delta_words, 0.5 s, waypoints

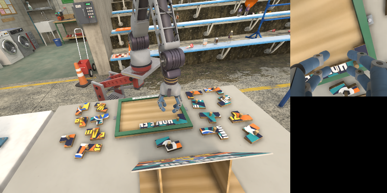R 85 456 495, -2 100 -2, 96 1 -27, 34, tips 19 -25 147, 18 25 146, -18 24 146, -18 -24 146. Base. Camera 1335, -5 61 79, 100 8 0

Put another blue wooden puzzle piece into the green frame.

R right 148 away 141 tipaway 1 tipright 1 open 1t500500500i500500500m500500500r500500500 B500500500
